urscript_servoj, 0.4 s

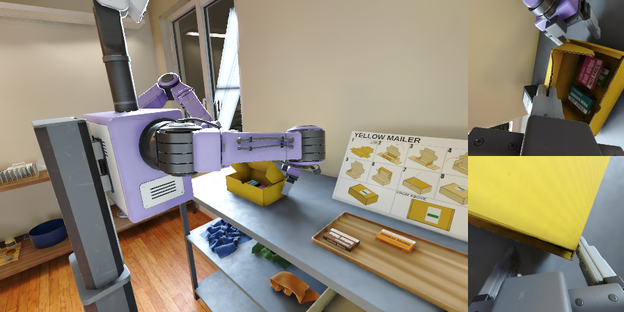R joints 84 33 80 70 -48 -71 -74, 606 -121 56, 2 43 -90, 84 48 25, 81. L joints 123 6 64 120 -99 -95 61, 478 -44 227, 85 -3 -52, -52 2 -85, 2. Torso joints 745. Base. Camera -155 -670 469, 63 73 -27, 74 -67 -8
servoj([1.4678, 0.5822, 1.3883, 1.2214, -0.8406, -1.2421, -1.2971]) # right
rq_move(36) # right
servoj([2.1475, 0.1030, 1.1159, 2.0864, -1.7309, -1.6502, 1.0567]) # left
rq_move(250) # left
set_torso([0.745])
set_base([0.000, 0.000, 0.0000])

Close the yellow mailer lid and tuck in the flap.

servoj([1.4660, 0.5793, 1.3891, 1.2177, -0.8363, -1.2481, -1.3027]) # right
rq_move(37) # right
servoj([2.0257, -0.2283, 0.8241, 2.0336, -1.8459, -2.2732, 1.7979]) # left
rq_move(255) # left
set_base([0.000, 0.000, 0.0001])
